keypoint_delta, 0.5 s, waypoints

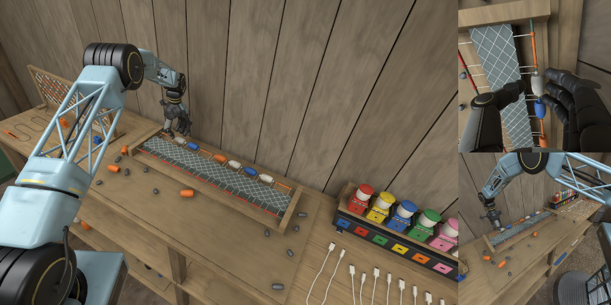R -213 765 1034, -2 100 -2, 62 3 78, 38, tips 0 -30 175, 30 27 177, 0 32 178, -30 27 177. Base. Camera 878, 5 65 76, 100 -7 0

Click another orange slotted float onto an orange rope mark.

R418489520444500520555501489t500479501i500521501m500518500r500521501 B500500500
